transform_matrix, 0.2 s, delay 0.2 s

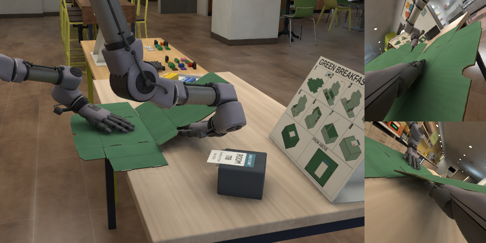R 426 -158 775, 4 26 -96, 15 95 27, 29, tips 54 104 74, 30 143 97, 5 153 102, -20 144 97, -44 121 87. L 273 133 754, 14 -23 -96, -48 83 -27, 34, tips 56 -104 74, 31 -148 91, 5 -159 95, -21 -149 92, -44 -123 84. Base. Camera -426 -1068 1345, 62 70 -35, 76 -66 1
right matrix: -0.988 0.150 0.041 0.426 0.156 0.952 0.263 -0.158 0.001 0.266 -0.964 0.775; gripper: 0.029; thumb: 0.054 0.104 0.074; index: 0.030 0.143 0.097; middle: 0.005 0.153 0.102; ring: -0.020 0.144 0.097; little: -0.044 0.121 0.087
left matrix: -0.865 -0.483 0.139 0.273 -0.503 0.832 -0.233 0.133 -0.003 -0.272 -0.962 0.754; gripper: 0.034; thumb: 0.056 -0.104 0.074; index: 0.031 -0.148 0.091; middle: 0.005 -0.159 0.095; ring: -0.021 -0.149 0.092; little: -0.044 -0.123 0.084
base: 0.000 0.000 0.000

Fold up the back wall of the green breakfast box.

right matrix: -0.997 -0.070 -0.028 0.420 -0.075 0.929 0.362 -0.139 0.001 0.363 -0.932 0.805; thumb: 0.055 0.104 0.074; little: -0.045 0.122 0.085
left matrix: -0.868 -0.487 0.099 0.269 -0.496 0.848 -0.187 0.132 0.007 -0.212 -0.977 0.743; gripper: 0.019; index: 0.030 -0.140 0.100; middle: 0.005 -0.145 0.111; ring: -0.020 -0.144 0.097; little: -0.045 -0.122 0.085
base: 0.000 0.000 -0.001
